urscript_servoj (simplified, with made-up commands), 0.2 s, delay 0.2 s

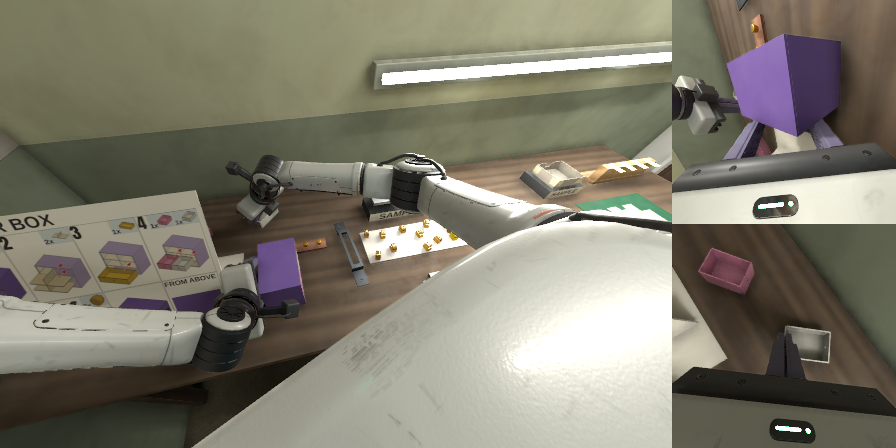R joints 64 21 -76 67 -123 56 -161, 661 -84 26, 44 23 -87, 47 -89 0, 1. L joints 93 7 -129 117 -157 69 29, 454 -26 54, 68 -25 -70, -65 24 -72, 70. Torso joints 386. Base. Camera 135 -42 551, 54 -36 -76, -55 -84 0
right: servoj([1.1223, 0.3706, -1.3228, 1.1642, -2.1506, 0.9752, -2.8057])
right: rq_move(253)
left: servoj([1.6188, 0.1279, -2.2521, 2.0375, -2.7451, 1.1996, 0.5096])
left: rq_move(115)
set_torso([0.386])
set_base([0.000, 0.000, 0.0000])

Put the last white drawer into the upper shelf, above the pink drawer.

right: servoj([1.1581, 0.4491, -1.3239, 1.3911, -2.2299, 1.1135, -2.5485])
right: rq_move(255)
left: rq_move(116)
set_base([0.000, 0.000, -0.0003])
